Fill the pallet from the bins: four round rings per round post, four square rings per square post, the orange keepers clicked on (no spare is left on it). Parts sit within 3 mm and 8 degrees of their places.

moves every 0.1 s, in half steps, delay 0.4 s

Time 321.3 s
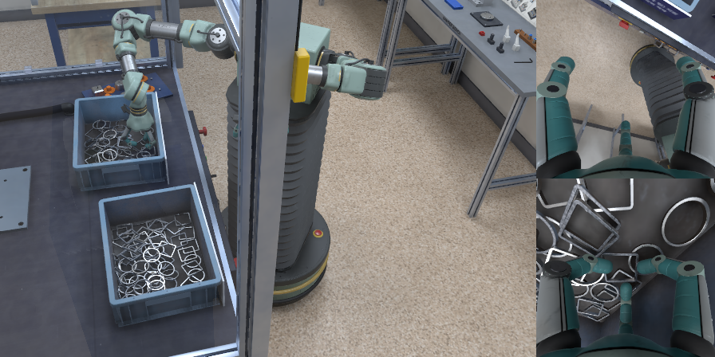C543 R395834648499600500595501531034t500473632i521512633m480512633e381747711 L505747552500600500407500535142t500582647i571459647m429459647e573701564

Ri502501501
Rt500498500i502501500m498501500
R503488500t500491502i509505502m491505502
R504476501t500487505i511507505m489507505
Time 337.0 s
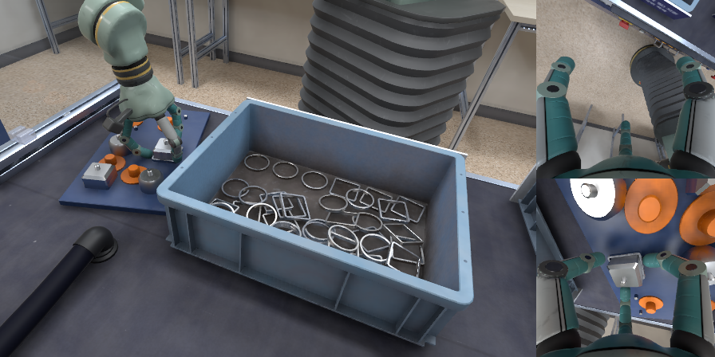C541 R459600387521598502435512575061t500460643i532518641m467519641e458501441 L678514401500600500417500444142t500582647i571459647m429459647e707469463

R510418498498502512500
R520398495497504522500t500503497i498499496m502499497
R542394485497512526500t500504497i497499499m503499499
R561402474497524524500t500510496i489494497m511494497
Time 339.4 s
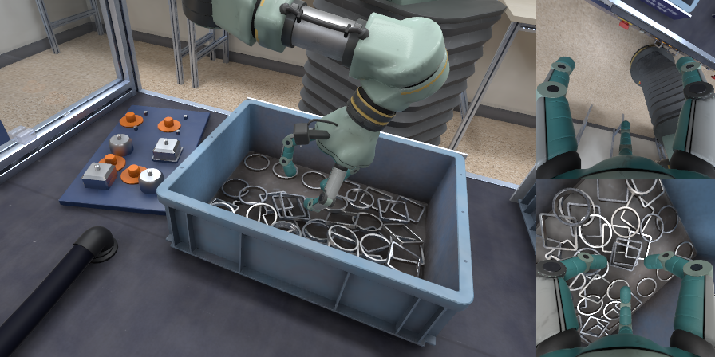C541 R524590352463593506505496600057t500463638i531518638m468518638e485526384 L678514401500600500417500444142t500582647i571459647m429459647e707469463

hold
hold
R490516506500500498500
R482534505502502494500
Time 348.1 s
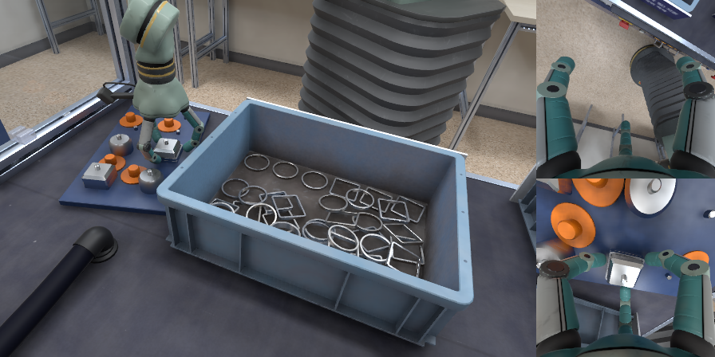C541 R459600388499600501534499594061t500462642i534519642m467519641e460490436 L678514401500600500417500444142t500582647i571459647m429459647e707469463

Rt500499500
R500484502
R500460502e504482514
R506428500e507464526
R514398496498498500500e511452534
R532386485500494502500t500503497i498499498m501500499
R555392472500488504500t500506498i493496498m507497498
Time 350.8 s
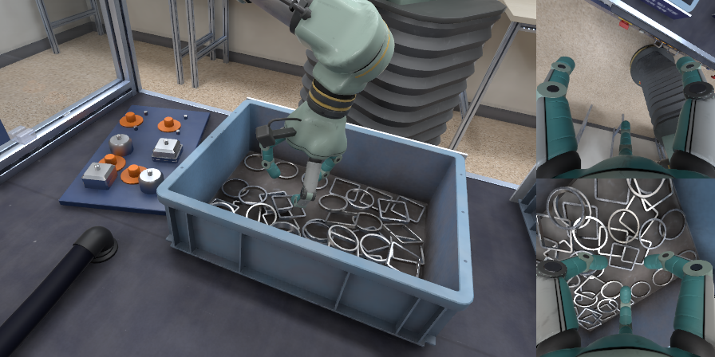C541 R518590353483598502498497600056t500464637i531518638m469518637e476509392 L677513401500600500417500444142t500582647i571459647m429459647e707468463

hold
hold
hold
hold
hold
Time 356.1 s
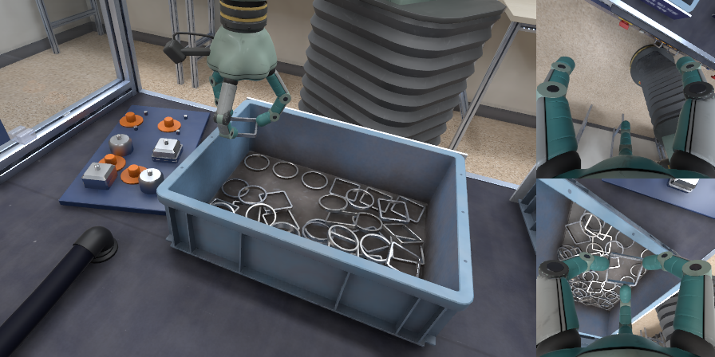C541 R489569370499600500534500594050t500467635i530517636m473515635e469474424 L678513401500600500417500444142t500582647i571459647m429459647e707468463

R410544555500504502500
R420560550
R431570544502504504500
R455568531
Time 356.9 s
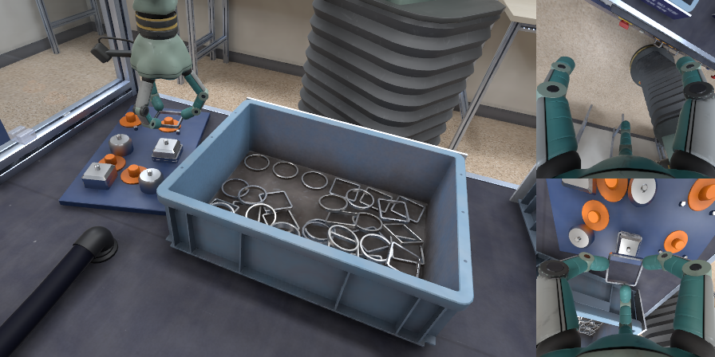C541 R459585387497600502538499593050t500467635i530517636m473515635e464478437 L677513401500600500417500444142t500582647i571459647m429459647e707469463

hold
hold
hold
hold
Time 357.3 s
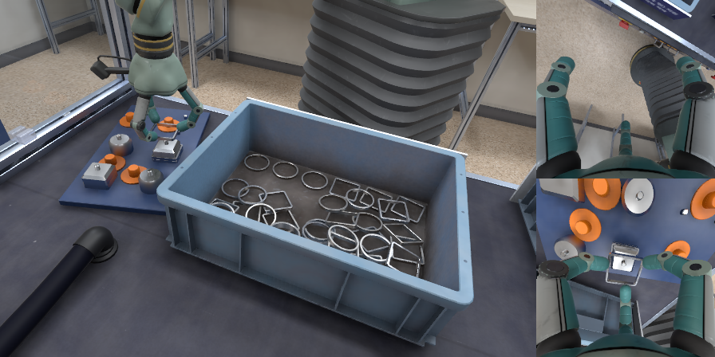C541 R458590388496600502538499593050t500467635i530516637m473516635e463480436 L678514400500600500417500444142t500582647i571459647m429459647e707469463

hold
R500510502
R502524502502502500500e494522486
R502530502
R502526502
R500520502
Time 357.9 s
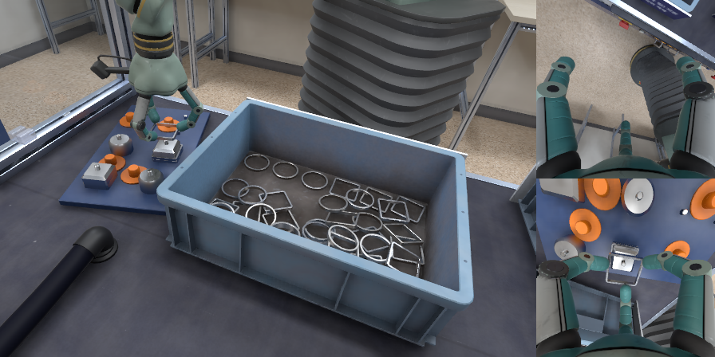C541 R458590388496600502538500593050t500467635i530516637m473516635e463480436 L677514401500600500417500444142t500582647i571459647m429459647e707469463

R500516502
R500514502
R502514504t500513494i483488491m515491492
R500510504t500505499i494496498m505497498
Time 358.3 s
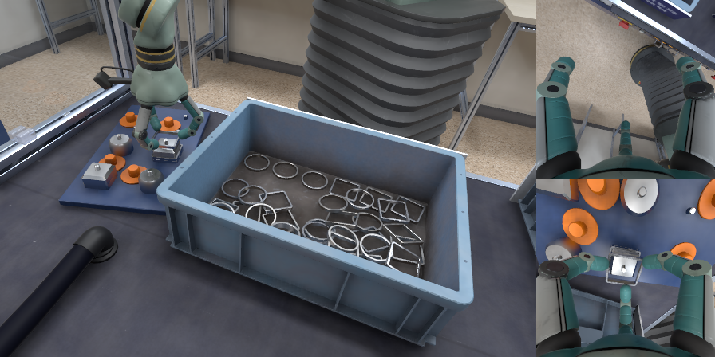C541 R459595388496600503538498592050t500467635i530516637m473516635e463484433 L677514400500600500417500444142t500582647i571459647m429459647e707469463

R500504502t500499501i501500501m499500501
Rt500498503i502501503m498501503
Rt500496504i503502505m497502505
Rt500496505i503502504m495503506
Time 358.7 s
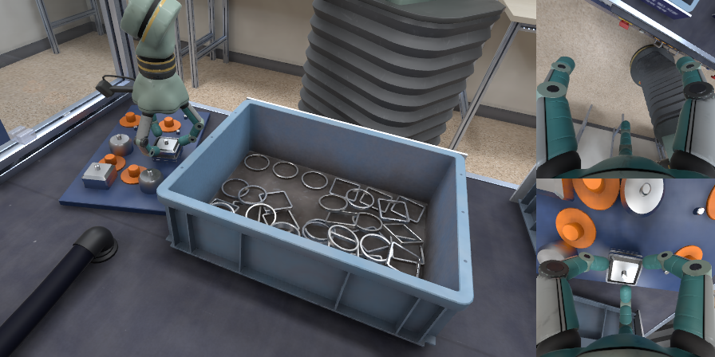C541 R459599388496600503538499592050t500466636i530516637m473516635e462486432 L678514401500600500417500444142t500582647i571459647m429459647e707469463

Rt500497503i502502502m496503504
Rm496502502
hold
Ri500501500
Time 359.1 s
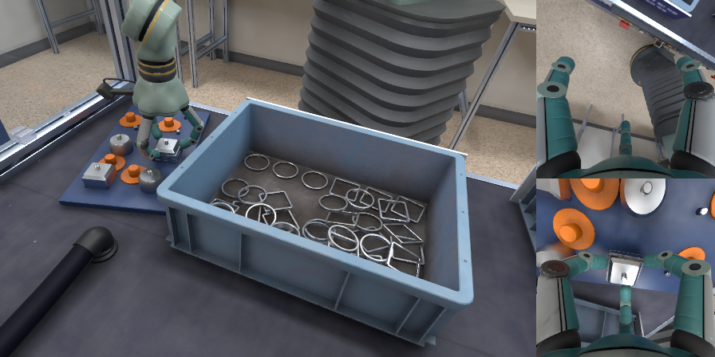C541 R458599388496600503538499592058t500463640i534518641m470517639e462486431 L678514401500600500417500444142t500582647i571459647m429459647e707469463

hold
Rt500499500
R502494502
R502474502
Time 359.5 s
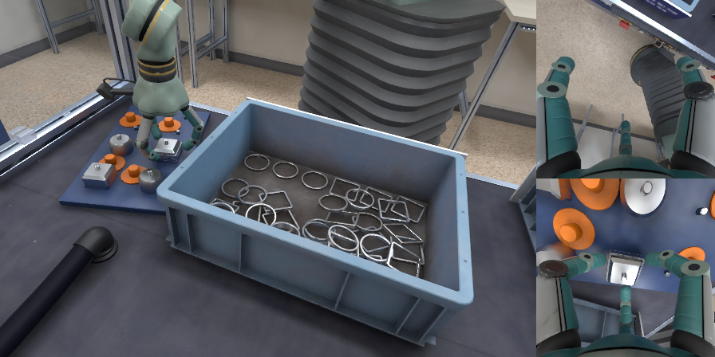C541 R458599388496600503538499592062t500461641i534519641m466519641e462486431 L678514401500600500417500444142t500582647i571459647m429459647e707469463

R502450502
R506424500498500498500
R514414498496498496500t500502498i497498495m503498495
R522424497496486496500t500509494i490494491m510494491
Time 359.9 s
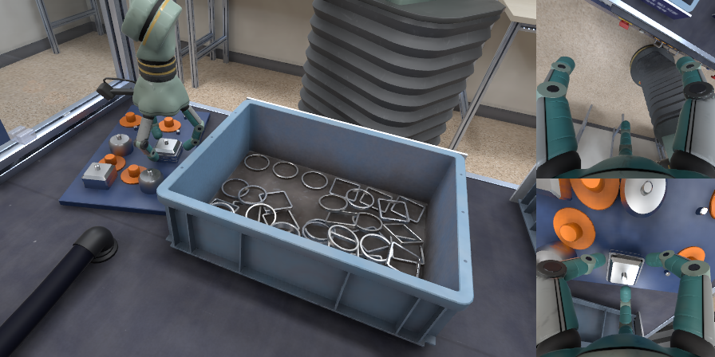C541 R459598388496600503538499592062t500461642i534520641m466519641e462485432 L677514401500600500417500444142t500582647i571459647m429459647e707469463

R528442493498472500500t500512491i490494492m510494492e507474518
R534456489498462500500t500509493i491495495m509495495e508480506
R542458485498458502500i492496499m509495499e508480500
R546460485498458502500t500502500i495497500m505498500
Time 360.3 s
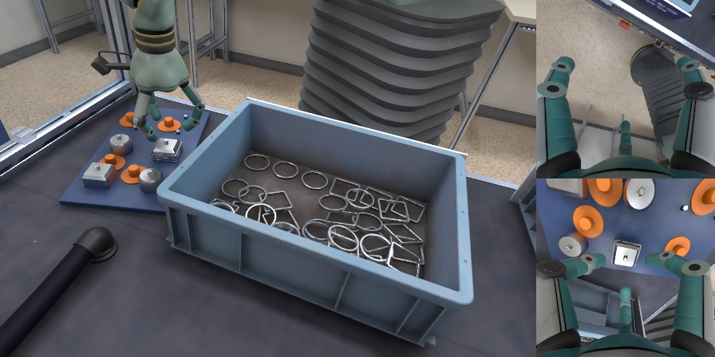C541 R461584387498600501536500593054t500464639i530517637m470517637e464477438 L678514401500600500417500444142t500582647i571459647m429459647e707469463

R551460484498458502500t500503500i496497500m504498500
R553464484498458500500t500506500i495497500m504498500
R553468482498456500500t500506500
R555474482498456500500t500505500
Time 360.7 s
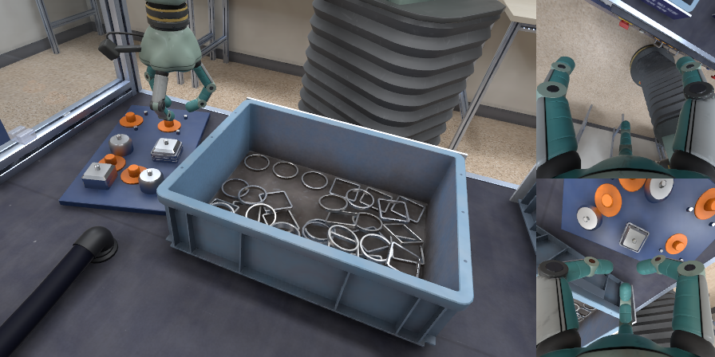C541 R468576384496600499511501599032t500473633i520512633m481511633e466473439 L677514400500600500417500444142t500582647i571459647m429459647e707468463

R557480482498458500500t500504500
R561486480498458502500t500501499i497499499m503498499
R563492478498458502500t500503497i494497496m507496496
R565498478498458500500t500501500i501500500m499500500
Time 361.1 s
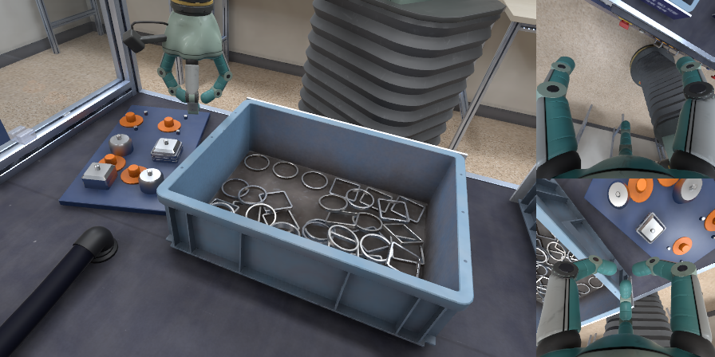C541 R479570380496600497479502598022t500480633i515509633m484509633e468469437 L678514401500600500417500444142t500582647i571459647m429459647e707469463

R563502478498458500500t500501501i502501501m498501501
R563508480498458500500
R561512480498458502500
R559516480496458502500
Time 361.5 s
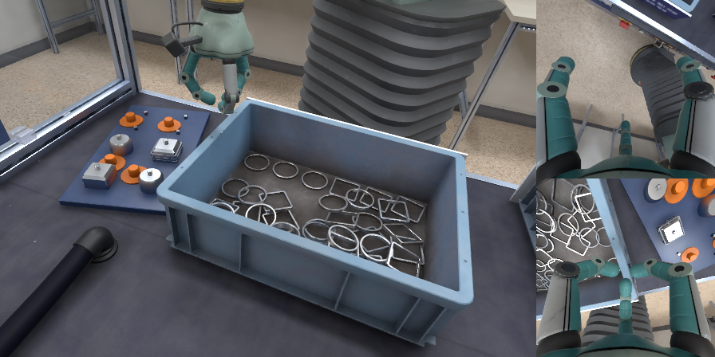C541 R489569375496600495457502590014t500482631i512507631m488507631e469469431 L678514401500600500417500444142t500582647i571459647m429459647e707468463

R557518482496458500500
R555520482498456500500
R553522482498456502500
R555526482498458502500
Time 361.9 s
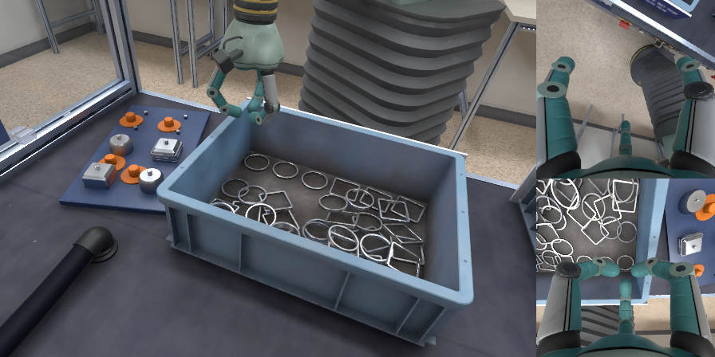C541 R501572371497600493434503575019t500482633i515509633m485509633e470472422 L678514401500600500417500444142t500582647i571459647m429459647e707468463

R555528482498458502500
R557530482498458500500e504554448
R555528482498458500500
R553528484496458500500
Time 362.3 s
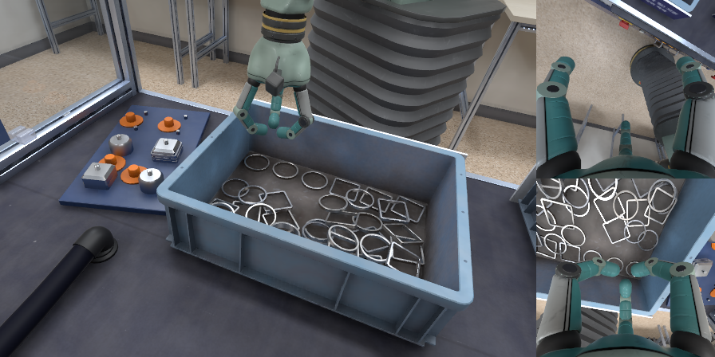C541 R511576367498600491415503553019t500482633i515509633m485509633e471477413 L678514401500600500417500444142t500582647i571459647m429459647e707468463

R551528484496458502500
R546528485498460502500
R538530487498464502500
R528534489498476500500
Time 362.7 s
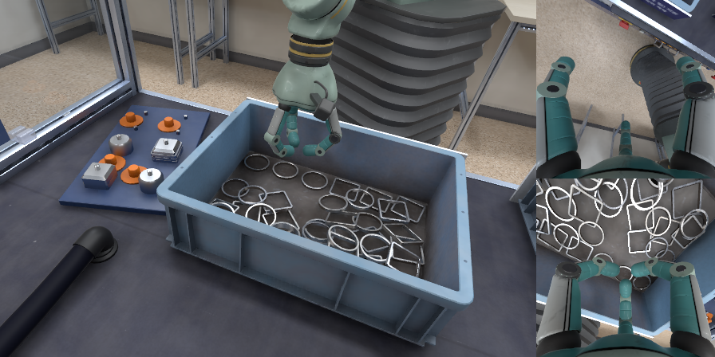C541 R522583362501599490403503525019t500482633i515509633m485509633e472487404 L678514401500600500417500444142t500582647i571459647m429459647e707468463

R522538491
R512526496
R506512500
hold
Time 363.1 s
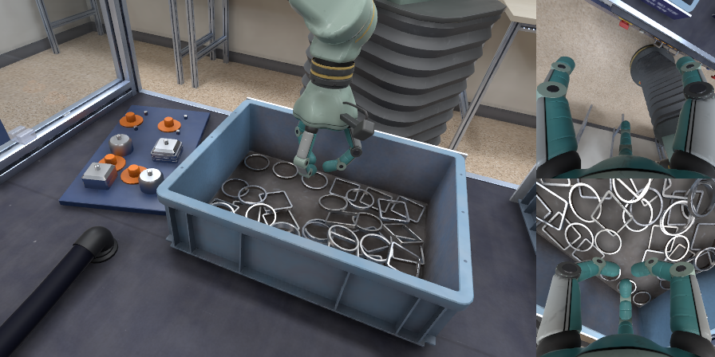C541 R529589360502599489400502505019t500482633i515509633m485509633e474497397 L678514401500600500417500444142t500582647i571459647m429459647e707468463

hold
hold
hold
hold
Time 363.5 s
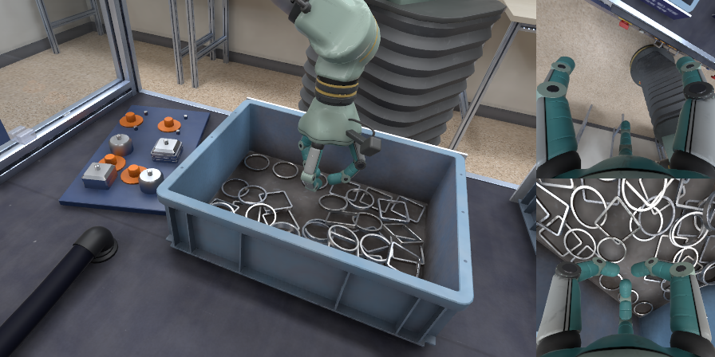C541 R530593359502599489400502504019t500482633i515509633m485509633e474501395 L678514401500600500417500444142t500582647i571459647m429459647e707468463

R500514498494490498500
R498532496488480498500
R498542496486476496500
R498540496488480496500
R500530498492486498500
R500522498494492500500
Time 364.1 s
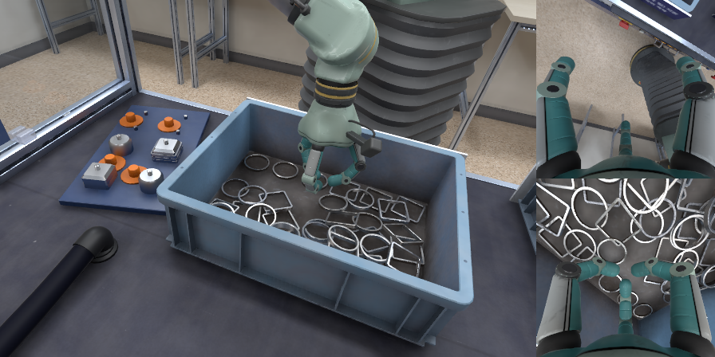C541 R530595358504599486400503499019t500482633i515509633m485509633e474502395 L678514401500600500417500444142t500582647i571459647m429459647e707468463

R502514500
R502510500
hold
R500502502t500505500i496498500m504498500
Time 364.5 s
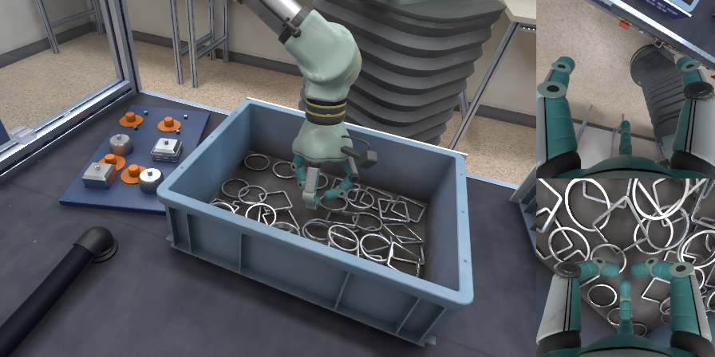C541 R530602357507598481401505488019t500482633i515509633m485509633e474504394 L677514401500600500417500444142t500582647i571459647m429459647e707468463

Ri496497500
Rt500505500i495497500m505497500
Rt500505500i495497500m505497500
Rt500505500i495497500m505497500
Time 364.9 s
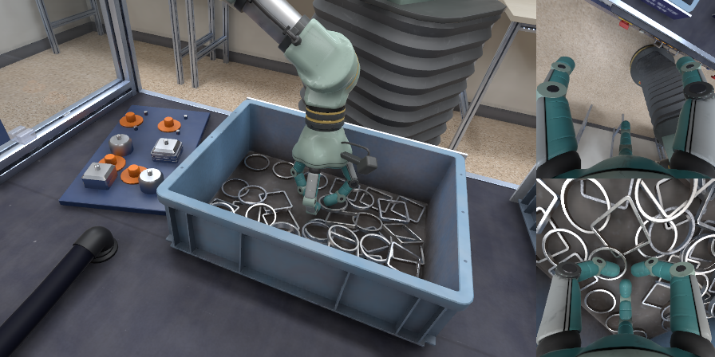C541 R531604356507598480401505488018t500483633i514508633m485508633e475506394 L678514401500600500417500444142t500582647i571459647m429459647e707468463

Rt500505500i495497500m505497500
Rt500501499i499499499m501499499
Rt500504496i495497495m505496495
Rt500508493i490494490m510494490
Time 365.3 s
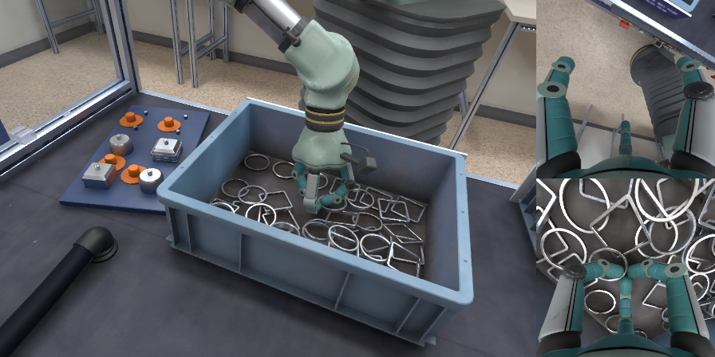C541 R530604356507598480401505488004t500490633i508505634m491505633e475506394 L678514401500600500417500444142t500582647i571459647m429459647e707468463

Rt500510492i488492489m513492489
Rm512492490
R500494504t500510493
R498490504
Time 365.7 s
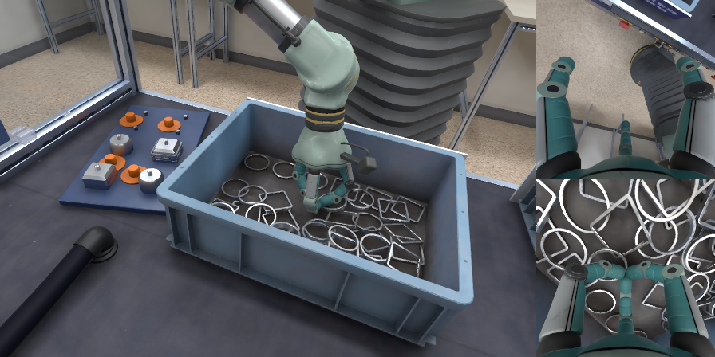C541 R530604356507598480401505488002t500490633i507505632m493505632e475506394 L678514401500600500417500444142t500582647i571459647m429459647e707468463

R488480508504500500500i490491491
R476474511510500502500
R462478515514500504500
R455492517514500504500
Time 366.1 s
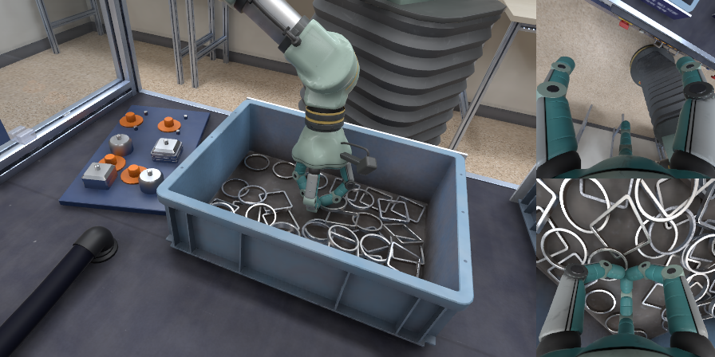C541 R530604356507598480401505488001t500490633i506505632m494505632e475506394 L678514401500600500417500444142t500582647i571459647m429459647e707468463

R457504519512500504500
R466508515510500504500t500508494i493493493m509494492
R480506509t500503498i497497498m503498498
Rt500499500i501500500m499500500
